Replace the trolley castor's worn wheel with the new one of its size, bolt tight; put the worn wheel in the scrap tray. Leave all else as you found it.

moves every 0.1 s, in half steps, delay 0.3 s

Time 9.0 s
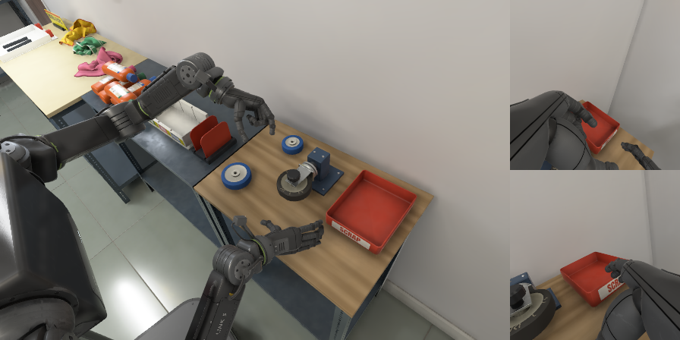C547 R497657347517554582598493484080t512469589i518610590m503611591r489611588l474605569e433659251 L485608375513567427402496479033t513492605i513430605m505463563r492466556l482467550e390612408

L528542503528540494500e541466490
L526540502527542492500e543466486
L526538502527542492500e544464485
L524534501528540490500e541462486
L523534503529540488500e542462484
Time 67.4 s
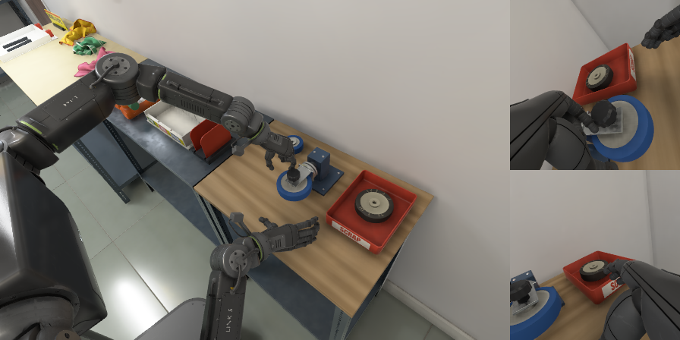C547 R495657349517555582598493484080t513471591i518607592m503608593r490608590l475603572e448655245 L496650386500600500401500517029t513491604i511436605m505463562r492466555l482467550e406580406

L458498469500496500500i503505500e487476507
L453498496500494500500i502507500e476480515
L455500517i501509500
L466500534500496500500i500510500
L482500547i499511500
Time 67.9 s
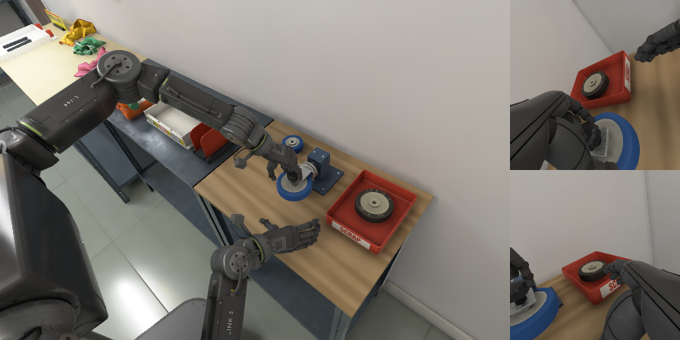C547 R496657348517554582598493484080t513471591i518607592m503608593r490608590l475603572e448655245 L495650376500600500401500514036t513491604i512422605m505463562r492466555l482467550e407577405

L504502552i497508500
L524502544i497501500
L539500525i497497501
L546500502i497493501
L541500478i497491501
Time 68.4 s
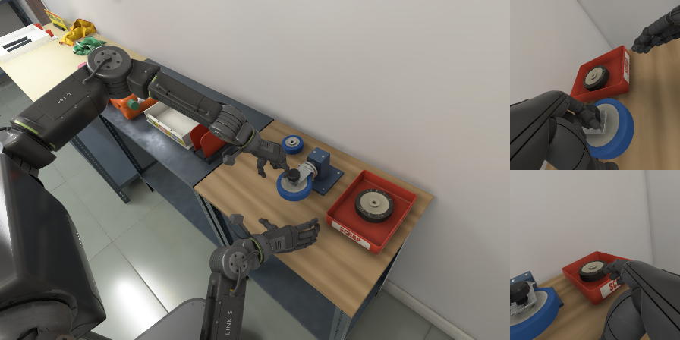C547 R495657349517555582598493484080t513471591i518607592m503608593r490608590l475603572e449655245 L490650383501600500401501511028t513491604i515438605m505463562r492466555l482467550e402576408

L532500460i498488500
L513498446i499488500
L494498443e516484486
L471496456i502500500e498480499
L458498473i502505500
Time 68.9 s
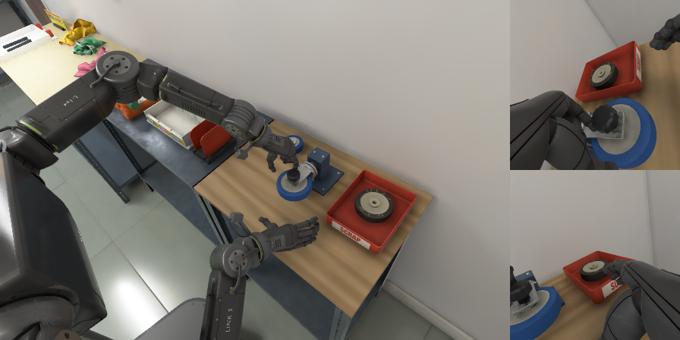C547 R496657349517555582598493484080t513471591i518607592m503608593r490608590l475603572e448655245 L498650383500600499401500510032t513491604i510429605m505463562r492466555l482467550e408578404

L451500499i502507500
L454500519i501509500
L467500537i500512500
L485500551i499512500
L506502553i497508500
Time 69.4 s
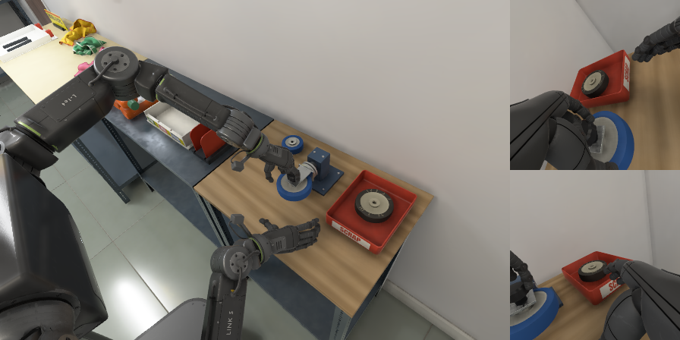C547 R496657348517554582598493484080t513471591i518607592m503608593r490608590l475603572e448655245 L493650376501600500401501511036t513491604i513422605m505463562r492466555l482467550e407575405

L527502543
L539502520i497497501
L546500499i497494501
L540498476i497490501
L532500460i498487500e537498472
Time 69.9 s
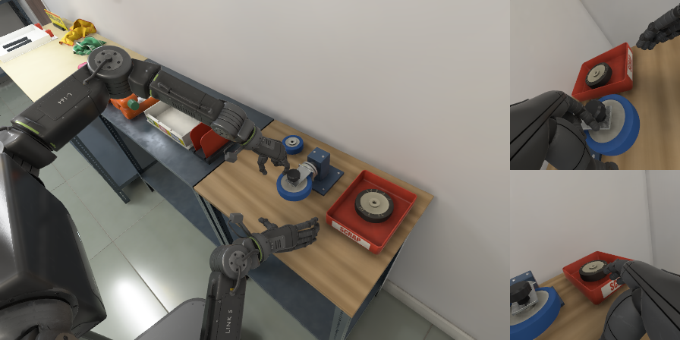C547 R495657349517555582598493484080t513471591i518607592m503608593r490608590l475603572e449655245 L491650385500600499401500511027t513491604i514440605m505463562r492466555l482467550e403576407

L520498458i499487500e527492478
Li500494499e518498487
Li501499500
Li502502500
Li502503500
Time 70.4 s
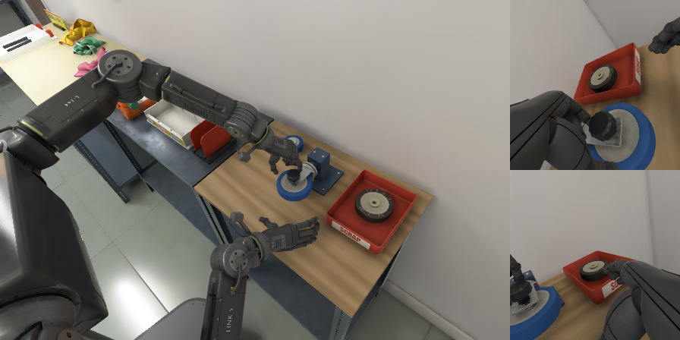C547 R496657349517555582598493484080t513471591i518607592m503608593r490608590l475603572e448655245 L498651382500600500401500511033t513491604i510427605m505463562r492466555l482467550e409577404

Li502504500
Li501505501
L496498495i501506501
L489500483500490500500i501506501
L478500468500480500500i501507500
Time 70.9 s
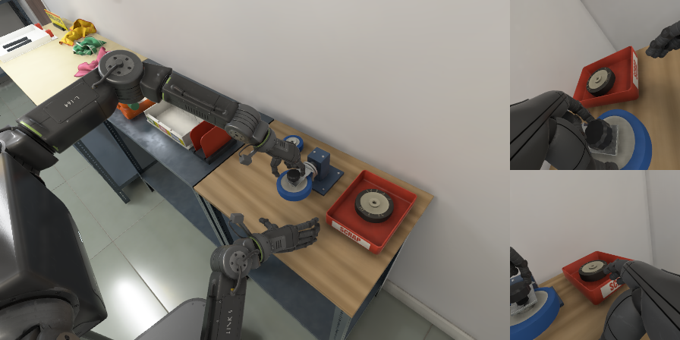C547 R496657349517555582598493484080t513471591i518607592m503608593r490608590l475603572e448655245 L499650380500600500401500511034t513491604i512426605m505463562r492466555l482467550e409577403

L468500463500472500500i501508500
L457500471500468500500i501511500e495482502
L453500491500466500500i500512500
L454500510500466500500i500512500
L468500531500468500500i499510499
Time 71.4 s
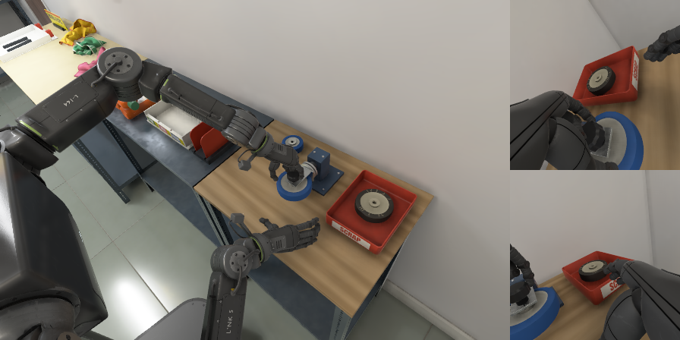C547 R496657348517555582598493484080t513471591i518607592m503608593r490608590l475603572e448655245 L496650376500600500400500501035t513491604i513424605m505463562r492466555l482467550e409574403

L485500542500472500500
L507500538500476500500i498500500
L525498529500478500500i498497501
L538498513500480500500i498494501
L545500496500482500500i499491501
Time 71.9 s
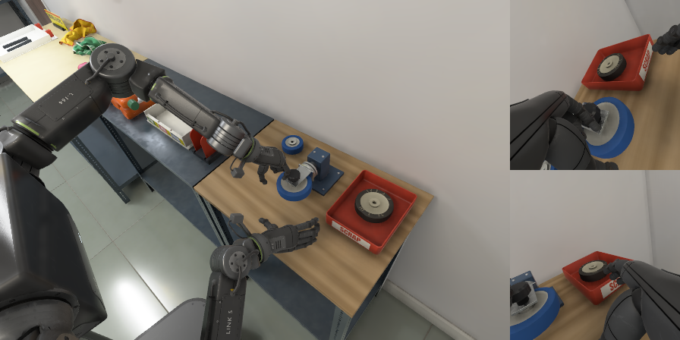C547 R496657349517555582598493484080t513471591i518607592m503608593r490608590l475603572e449655245 L490651379501600500402500479028t513491604i514439604m505463562r492466555l482467550e406574405

L542500475500484500500i500488501e546506463
L536500458500486500500i500488500
L517498446500490500500i501492500
L498498443501490498500i502498500
L495496450501482498500i503503500
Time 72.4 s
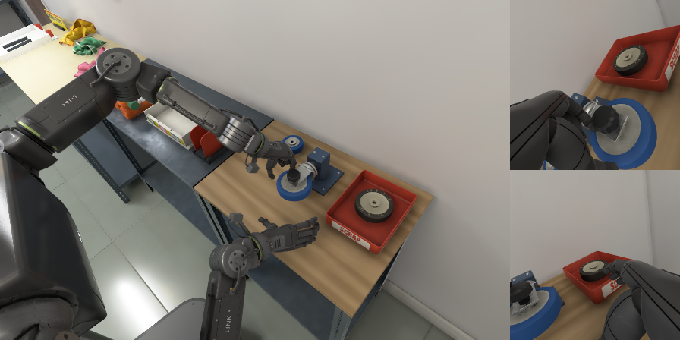C547 R495657349517555582598493484080t513471591i518607592m503608593r490608590l475603572e449655245 L496651382500600499406500467030t513491604i511434606m505463562r492466555l482467550e410575402

L503498463501474498500i502507500e525524477
L518498496500476500500i501507500e521528482
L528500528500484500500i500505500
L520498549500480500500
L506498548500468500500i499501500
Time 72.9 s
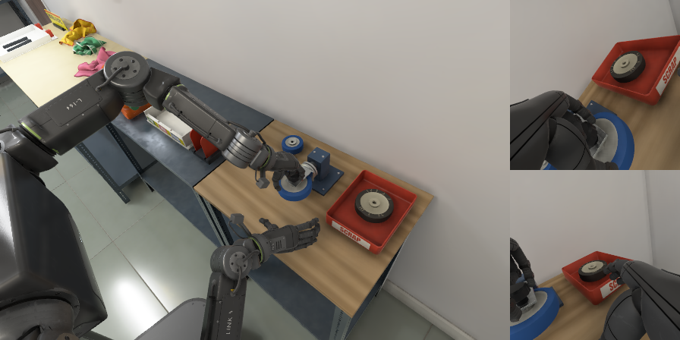C547 R496657348517555582598493484080t513471591i518607592m503608593r490608590l475603572e448655245 L499651372501600500411501454033t513491604i513428605m505463562r492466555l482467550e417577396

L496498534500440500500
L493498517500416500500e539506455
L495498504500400500500e556502432
L498498499503396499500e560494416
L499496497503420499500
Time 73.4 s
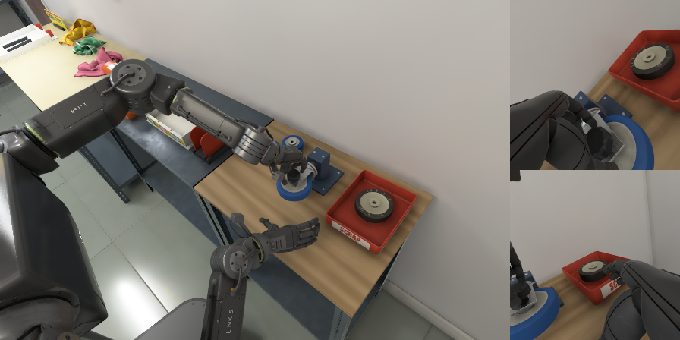C547 R496657349517555582598493484080t513471591i518607592m503608593r490608590l475603572e448655245 L501651380500600499425499434032t513491604i513431605m505463562r492466555l482467550e420580393

hold
hold
hold
L497498501500498500500
hold
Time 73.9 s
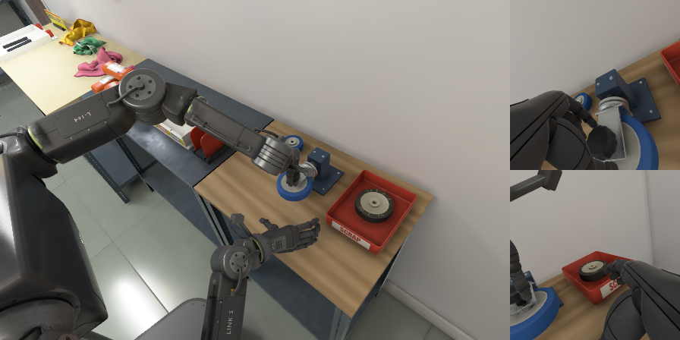C547 R496657348517555582598493484080t513471591i518607592m503608593r490608590l475603572e448655245 L502651380500600500470500405032t513491604i512431605m505463562r492466555l482467550e427579383

hold
hold
Lt500495500i500505500
hold
Lt500495500i500505500
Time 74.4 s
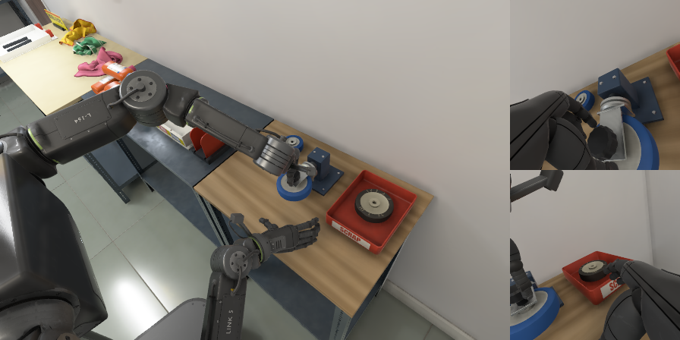C547 R496657348517555582598493484080t513471591i518607592m503608593r490608590l475603572e448655245 L502651380500600500472500404032t513491604i512431605m505463562r492466555l482467550e428580382

Lt500496500i500505500
Lt500496500
Lt500496500i500501500
Lt500496500i500499500
Lt500494499i501507499
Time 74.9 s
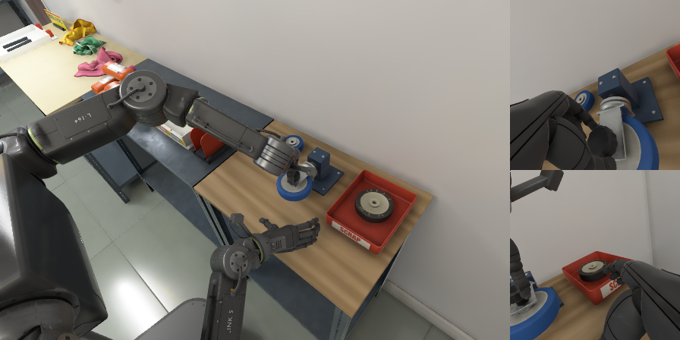C547 R496657348517555582598493484080t513471591i518607592m503608593r490608590l475603572e448655245 L502651380500600500472500404021t513484604i512437605m505463562r492466555l482467550e428580382

Lt501478493i503524493m500500498r500499498l500500499
L497500501t504463484i506537484m500500497r500500497l500500498
Lt505459480i507540480
Lt506458479i508540479m500500497r500500498l501500498
L497498501500514500500r500500498l501499498
L497498501500540500500m500500497r500500498
L497500501500566500500i508541478r500500498l500500498e471480543
L497500501500584500500
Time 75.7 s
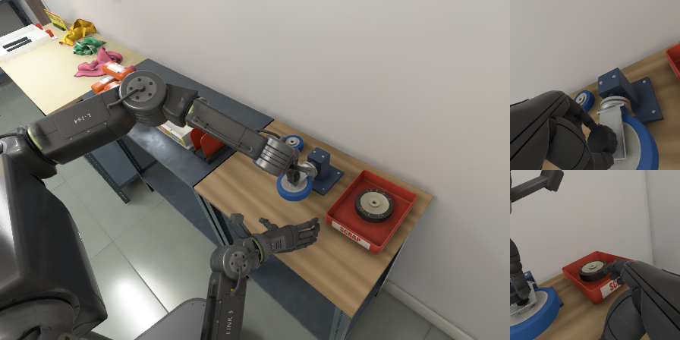C547 R496657348517555582598493484080t513471591i518607592m503608593r490608590l475603572e448655245 L501651380500600500472500404017t513480604i512439605m505463558r492466552l482467547e428580382

L497500501500592500500m500500498r500500498l500500498e451500564
L497500501500594500500
L498500499500594500500
L498498499498592499500t504460479m500499498r500499499l500499499
L498500499498592499500e463502537
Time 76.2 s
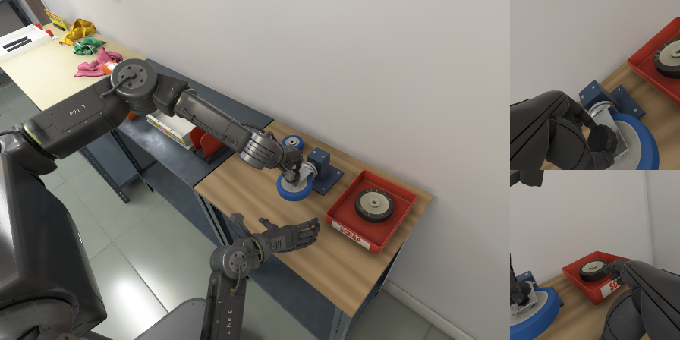C547 R496657348517555582598493484080t513471591i518607592m503608593r490608590l475603572e449655245 L501651380500600500426500433017t513480604i512439605m505463555r492466549l482466544e420577393

L499500497498594499500
L499500497501584498500
L499498497501566498500t500462481i509543478r499499499
L500498496501550498500
L497498496500484500500
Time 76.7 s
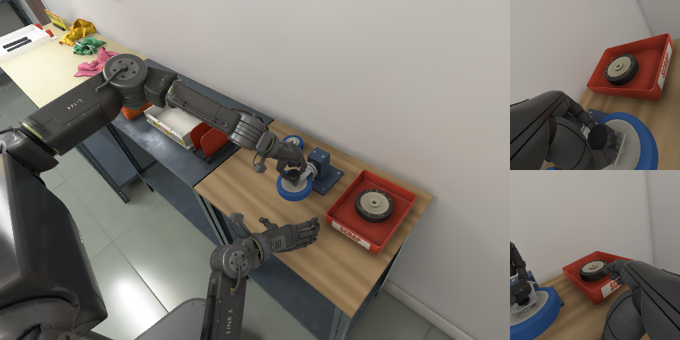C547 R496657349517555582598493484080t513471591i518607592m503608593r490608590l475603572e449655245 L501651380499600500400499491016t518478604i512438605m505462553r492465548l482465543e412578401

Lt495462481i508543477r500499499
L498498495
hold
hold
L498500499500516500500
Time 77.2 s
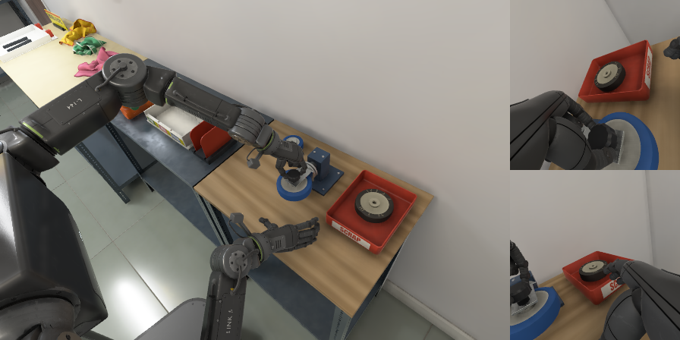C547 R496657348517555582598493484080t513471591i518607592m503608593r490608590l475603572e449655245 L501651380500600500400500494016t516479604i512437605m505462553r492464547l482465543e412578401

L499500497500536500500
L498498499500550500500
L499498497500556500500
L499500497500556500500t495463481
L498498495500556500500
